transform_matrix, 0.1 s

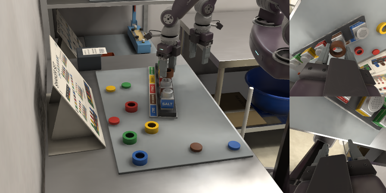R 363 -46 148, 0 0 -100, 66 -75 0, 66. L 496 94 146, 0 2 -100, 56 83 1, 50. Base. Camera 518 1411 796, 4 -86 -51, -100 -6 2
right matrix: 0.754 0.657 0.004 0.363 0.657 -0.754 0.004 -0.046 0.005 -0.001 -1.000 0.148; gripper: 0.066
left matrix: -0.827 0.563 -0.003 0.496 0.563 0.827 0.018 0.094 0.013 0.013 -1.000 0.146; gripper: 0.050
base: 0.000 0.000 0.000

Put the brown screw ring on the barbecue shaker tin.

right matrix: 0.754 0.657 0.003 0.363 0.657 -0.754 0.003 -0.045 0.005 0.000 -1.000 0.148
left matrix: -0.828 0.561 0.003 0.496 0.561 0.828 0.013 0.094 0.004 0.012 -1.000 0.135; gripper: 0.040
